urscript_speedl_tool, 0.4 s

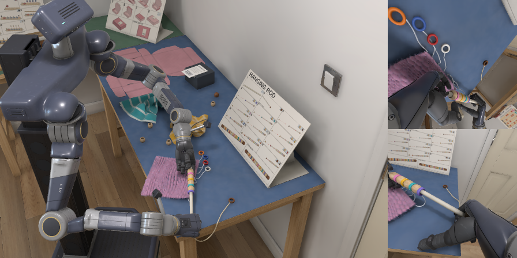R -42 1169 901, -1 90 43, 98 -7 17, 36, tips 60 -13 115, 21 42 62, 5 33 87, -10 37 59, -15 24 69. L -41 1104 1096, 2 1 -100, -13 -99 -1, 20, tips 17 -22 107, 17 -71 108, 6 -44 74, -10 -40 64, -22 -40 56. Base. Camera 1953, -1 63 78, 100 2 0

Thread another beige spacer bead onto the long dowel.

speedl(in_tool([0.001, 0.000, 0.000, 0.00, 0.00, 0.00]), a=5) # right
rq_move(160) # right
set_thumb([0.000, 0.000, 0.000]) # right
set_index([0.000, 0.000, 0.000]) # right
set_middle([0.000, 0.000, 0.000]) # right
set_ring([0.000, 0.000, 0.000]) # right
set_little([0.000, 0.000, 0.000]) # right
speedl(in_tool([0.008, 0.000, -0.077, 0.14, -0.08, 0.06]), a=5) # left
rq_move(202) # left
set_thumb([0.000, 0.000, 0.000]) # left
set_index([0.000, 0.000, 0.000]) # left
set_middle([0.000, 0.000, 0.000]) # left
set_ring([0.000, 0.000, 0.003]) # left
set_little([0.002, 0.000, 0.005]) # left
set_base([0.000, 0.000, 0.000])
